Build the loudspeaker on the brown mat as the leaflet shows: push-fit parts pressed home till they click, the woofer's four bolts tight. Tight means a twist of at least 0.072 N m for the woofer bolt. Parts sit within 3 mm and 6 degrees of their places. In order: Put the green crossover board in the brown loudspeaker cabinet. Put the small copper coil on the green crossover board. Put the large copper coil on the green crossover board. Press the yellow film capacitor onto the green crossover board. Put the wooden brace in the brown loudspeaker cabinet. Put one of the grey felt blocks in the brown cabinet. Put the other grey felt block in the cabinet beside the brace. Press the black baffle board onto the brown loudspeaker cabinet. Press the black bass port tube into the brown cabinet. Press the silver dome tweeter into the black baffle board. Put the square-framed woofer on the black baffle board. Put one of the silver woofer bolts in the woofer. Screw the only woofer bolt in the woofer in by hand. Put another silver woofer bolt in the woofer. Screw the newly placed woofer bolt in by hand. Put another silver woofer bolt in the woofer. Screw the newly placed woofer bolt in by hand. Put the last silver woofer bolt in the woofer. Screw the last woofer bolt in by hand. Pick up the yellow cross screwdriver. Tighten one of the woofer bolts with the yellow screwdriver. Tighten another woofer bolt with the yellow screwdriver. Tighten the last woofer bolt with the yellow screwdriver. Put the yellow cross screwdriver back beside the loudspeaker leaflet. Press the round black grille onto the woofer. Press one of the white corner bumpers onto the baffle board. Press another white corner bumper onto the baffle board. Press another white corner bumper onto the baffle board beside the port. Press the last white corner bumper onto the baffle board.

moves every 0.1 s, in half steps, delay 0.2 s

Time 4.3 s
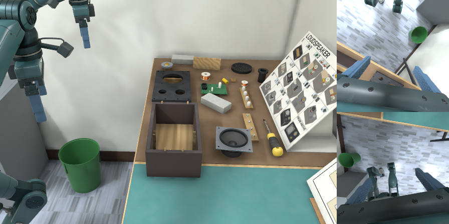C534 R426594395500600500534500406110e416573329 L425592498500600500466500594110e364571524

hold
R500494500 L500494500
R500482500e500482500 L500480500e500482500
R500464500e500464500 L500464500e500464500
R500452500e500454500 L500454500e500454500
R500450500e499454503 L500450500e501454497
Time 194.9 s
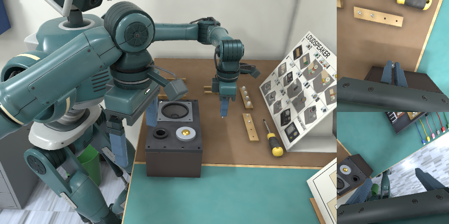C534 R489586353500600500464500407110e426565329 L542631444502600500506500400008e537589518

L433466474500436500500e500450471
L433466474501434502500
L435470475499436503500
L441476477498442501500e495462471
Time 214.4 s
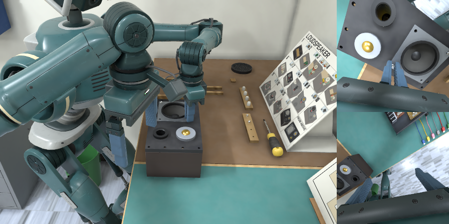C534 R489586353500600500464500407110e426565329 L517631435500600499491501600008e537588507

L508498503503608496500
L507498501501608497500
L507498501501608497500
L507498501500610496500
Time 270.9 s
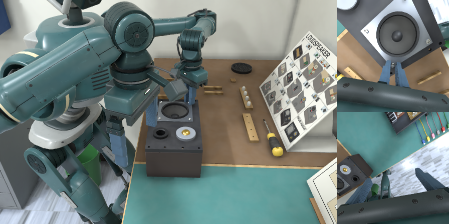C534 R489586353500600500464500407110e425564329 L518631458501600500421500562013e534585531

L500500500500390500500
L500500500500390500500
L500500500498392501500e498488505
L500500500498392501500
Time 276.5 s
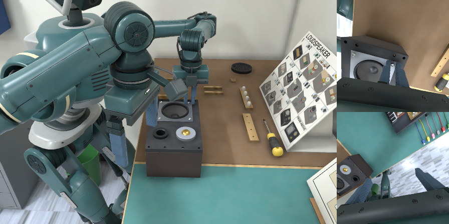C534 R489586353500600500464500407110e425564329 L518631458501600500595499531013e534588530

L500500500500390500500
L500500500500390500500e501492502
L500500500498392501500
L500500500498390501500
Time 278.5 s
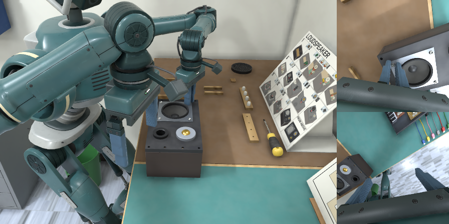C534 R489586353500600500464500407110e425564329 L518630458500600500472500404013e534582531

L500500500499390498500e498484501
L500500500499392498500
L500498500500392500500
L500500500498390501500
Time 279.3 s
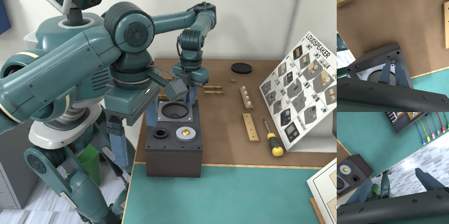C534 R489586353500600500464500407110e425564329 L518630458501600500586499448013e534579531

hold
hold
L500500500500500500487
hold
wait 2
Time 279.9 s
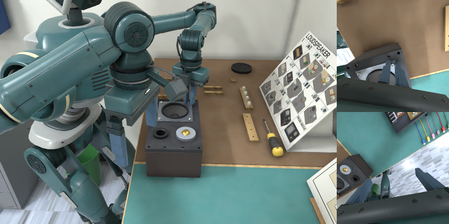C534 R489586353500600500464500407110e425564329 L518630458501600500586499448008e534579531

L502500499500508500500
L502500499500546500500
L502500499500586500500
L502500499500604500500
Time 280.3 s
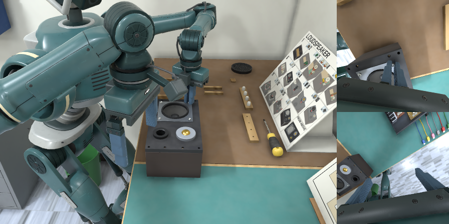C534 R489586353500600500464500407110e425564329 L518630458501600500571500430008e534580531

L500500500500608500500e500502500
L500500500502610499500
L500500500502610499500
L500500500500610500500
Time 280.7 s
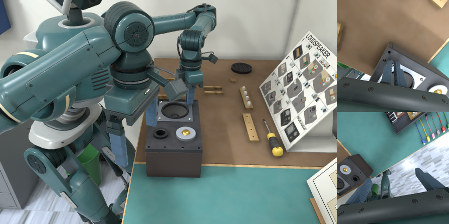C534 R489586353500600500464500407110e425564329 L518630458501600501498501400008e534581531

L501500502500608500500
L501500502500608500500
L501500502502608499500e501502502
L501500502502610499500
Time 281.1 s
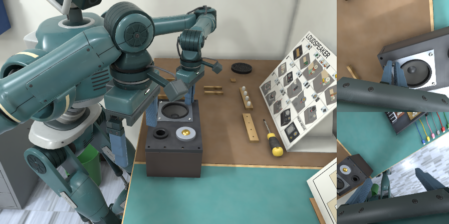C534 R489586353500600500464500407110e425564329 L518631458500600500433500426008e534583531

L501500502502610499500
L502498504502610499500
L502498504501608497500
L504498503501608497500e500500504
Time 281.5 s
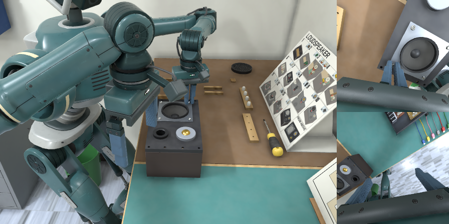C534 R489586353500600500464500407110e425564329 L518631458500600500400500500008e534584530

L504498503502610499500
L504498503502610499500
L504498503502610499500
L504498503501610497500
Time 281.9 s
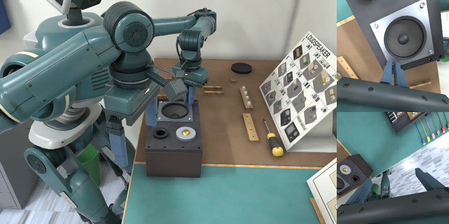C534 R489586353500600500464500407110e425564329 L518631458501600500431501573008e534585531

L504498503501608497500e499498503
L504498500501610497500
L504498500501610497500
L504498500501608497500
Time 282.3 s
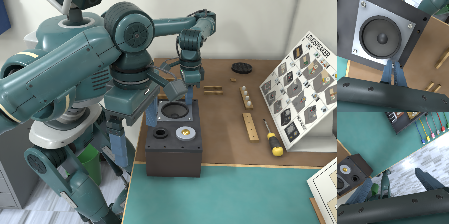C534 R489586353500600500464500407110e425564329 L518631458501600500507500600008e534586531

L504498500501610497500
L504498500501610497500
L504498500502608499500e501498502
L504498498502610499500
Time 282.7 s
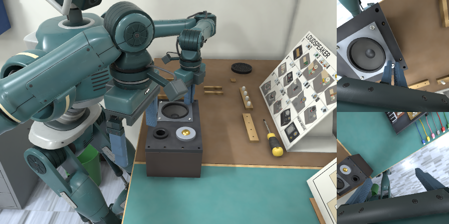C534 R489586353500600500464500407110e425564329 L518631458500600500584500555008e534588531

L504498498501602497500
L502498499499564498500
L502498499499516498515
L502498499499458498506
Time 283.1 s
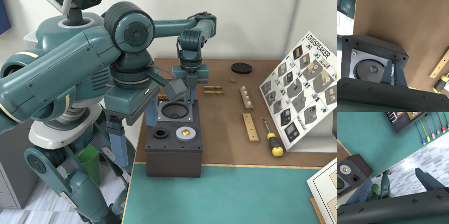C534 R489586353500600500464500407110e425564329 L518631458500600500600500500008e534589530

L502500499500412500500
L500500500498394501500e500490504
L500500500498392501500
L500500500500390500500
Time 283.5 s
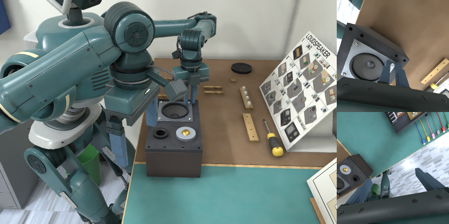C534 R489586353500600500464500407110e425564329 L518630458501600500587499550014e534588530

L500500500500390500500
L500500500498390501500
L500500500498392501500
L500500500498390501500e499492503
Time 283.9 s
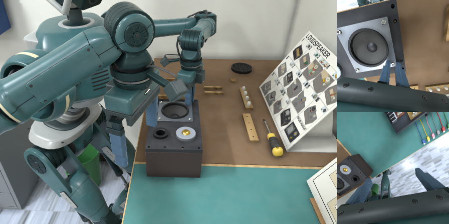C534 R489586353500600500464500407110e425564329 L518630458501600500522500597014e534587530

L500500500500390500500
L500500500500390500500
L500500500498392501500
L500500500498392501500
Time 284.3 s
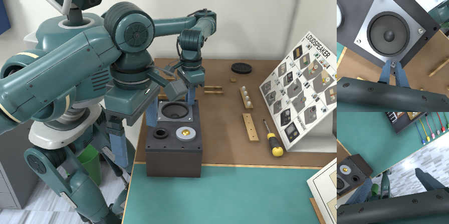C534 R489586353500600500464500407110e425564329 L519630458501600500444500583014e534585530

L498500501500390500500e500490500
L498500501500390500500
L500500500498390501500
L500500500498392501500
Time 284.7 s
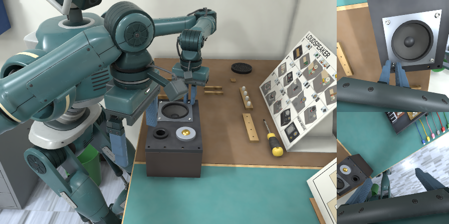C534 R489586353500600500464500407110e425564329 L518630458501600501400501505014e534584530

L500500500500390500500
L500500500500392500500e499488498
L500500500500390500500
L500500500499390498500
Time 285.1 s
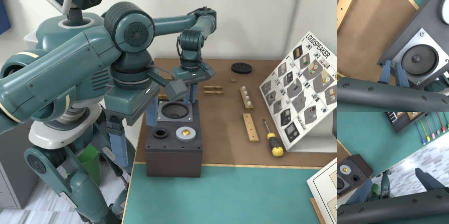C534 R489586353500600500464500407110e425564329 L518631458501600501422501438014e534583531

L500500500500390500500
L500500500498390501500
L500500500498392501500e498490505
L500500500500392500500
